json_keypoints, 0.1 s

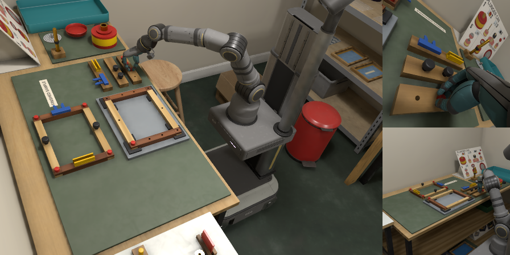R 475 -315 41, -1 1 -100, 79 -61 -1, 7, tips 13 28 104, 20 45 105, 5 49 105. Base. Camera 983 840 985, -43 -56 -71, -86 50 13
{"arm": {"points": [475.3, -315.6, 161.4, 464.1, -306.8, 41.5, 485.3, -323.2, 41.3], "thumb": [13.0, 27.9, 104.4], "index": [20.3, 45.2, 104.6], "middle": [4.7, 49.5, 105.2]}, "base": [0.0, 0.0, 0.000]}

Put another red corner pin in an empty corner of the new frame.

{"arm": {"points": [475.2, -315.5, 175.2, 466.6, -308.8, 55.3, 482.5, -321.0, 55.1], "thumb": [13.8, 40.2, 100.6], "index": [18.5, 40.4, 102.6], "middle": [4.5, 42.1, 102.1]}}
